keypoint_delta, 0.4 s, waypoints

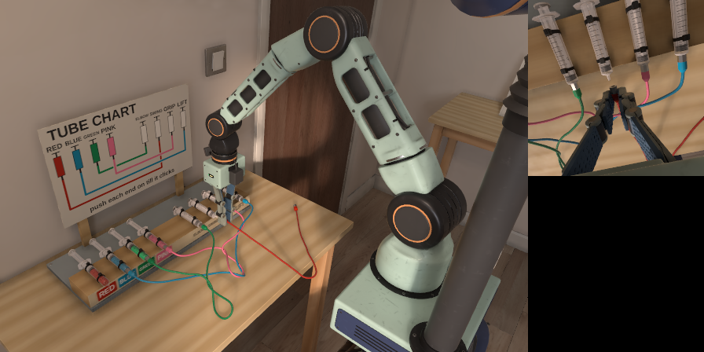R -76 704 902, 1 100 0, 64 0 77, 10. Base. Camera 781, 2 53 85, 100 -4 0

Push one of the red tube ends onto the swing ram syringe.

R492501503507500508494500492 B500500500
